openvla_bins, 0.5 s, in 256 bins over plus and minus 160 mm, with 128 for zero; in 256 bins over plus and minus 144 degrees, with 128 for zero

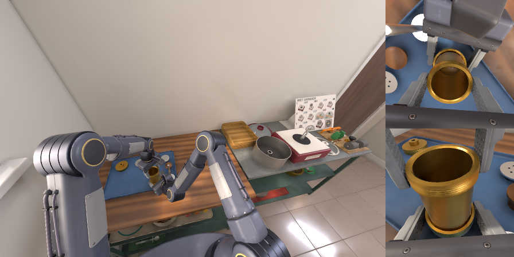R -223 306 780, -65 0 76, 68 -47 57, 71. L -226 244 732, 0 77 64, -54 54 -65, 65. Base. Camera 755, 0 -77 -64

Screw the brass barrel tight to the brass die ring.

128 128 128 128 128 128 133 128 128 128 128 169 162 121 128 128 128
